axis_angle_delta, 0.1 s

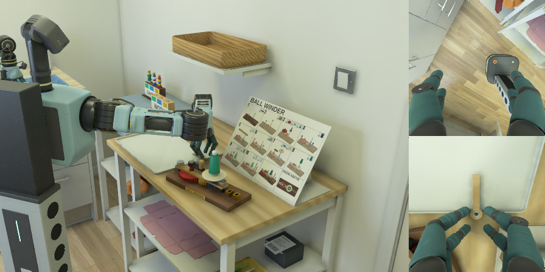R 458 -421 842, -1 -1 -100, 81 -58 0, 23, tips 18 -20 130, 19 20 131, -19 20 131, -19 -19 131. L 302 369 1046, 0 0 -100, 0 -100 0, 112, tips 19 66 131, 19 -66 131, -19 -66 131, -19 66 131. Base. Camera -1065 -976 1620, 86 31 -40, 34 -94 0

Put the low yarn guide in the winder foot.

right position: -0.1 -0.1 -0.5; rotation: 0.93 -0.36 -0.09 0.5; gripper: 2.4; thumb: 0.0 0.0 0.0; index: 0.0 0.0 0.0; middle: 0.0 0.0 0.0; ring: 0.0 0.1 0.0
left position: 0.0 0.0 0.0
base: 0.0 0.0 0.0
